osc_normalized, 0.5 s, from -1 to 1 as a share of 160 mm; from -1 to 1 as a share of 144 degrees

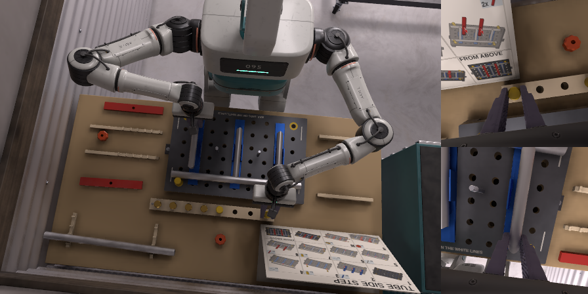R 274 -178 911, -1 -1 -100, -2 -100 1, 22. L 571 96 885, 34 0 -94, -1 -100 0, 24. Base. Camera 649 -53 2110, -24 -3 -97, -8 100 -1

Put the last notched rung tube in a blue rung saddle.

[0.002, 0.020, -0.041, 0.000, 0.000, 0.000, 0.99, 0.000, 0.000, 0.000, 0.000, 0.000, 0.000, 1.00, 0.000, 0.000, 0.000]
